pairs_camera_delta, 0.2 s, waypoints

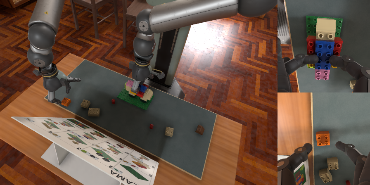R -341 16 744, -4 60 80, 33 -75 58, 46, tips 0 -32 145, 23 100 132, 0 31 147, -23 103 129. L 4 -23 755, -7 61 79, -45 69 -57, 19, tips 0 19 127, 23 -87 141, 0 -17 127, -23 -78 145. Base. Camera 688, 5 -59 -80

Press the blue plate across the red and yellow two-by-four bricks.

R: position x=+0 y=-1 z=+0 rotation rx=+0.0 ry=-0.1 rz=+0.0 thumb thumb_x=+0 thumb_y=+0 thumb_z=+0 index index_x=+0 index_y=+3 index_z=-3 middle middle_x=+0 middle_y=+0 middle_z=+0 ring ring_x=+0 ring_y=+0 ring_z=+0 | L: position x=+1 y=-1 z=+0 grip=+3 thumb thumb_x=+0 thumb_y=+1 thumb_z=+0 index index_x=+0 index_y=+0 index_z=+0 middle middle_x=+0 middle_y=-1 middle_z=+1 ring ring_x=+0 ring_y=+0 ring_z=+0 | base forward=+0 left=+0 turn_left=+0.0
